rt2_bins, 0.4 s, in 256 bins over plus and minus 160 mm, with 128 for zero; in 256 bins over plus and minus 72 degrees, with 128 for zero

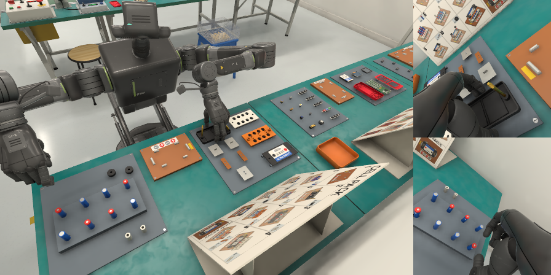R 524 -381 148, 0 0 -100, 100 0 0, 20, tips 17 22 107, 17 70 108, 6 44 75, -10 41 66, -22 39 60. L 486 122 16, 0 0 -100, -100 0 0, 69, tips 15 -5 124, 24 -89 125, 6 -89 125, -10 -41 66, -21 -39 59. Base. Camera 960 -217 639, -55 37 -75, 50 86 5

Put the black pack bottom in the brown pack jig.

0 128 128 128 128 128 128 233 129 131 128 129 125 128 128 128 128 128 128 128 128 128 128 128 128 128 128 128 128 95 128 124 128 128 131 128 128 131 128 128 128 128 128 128 128 128 128 128
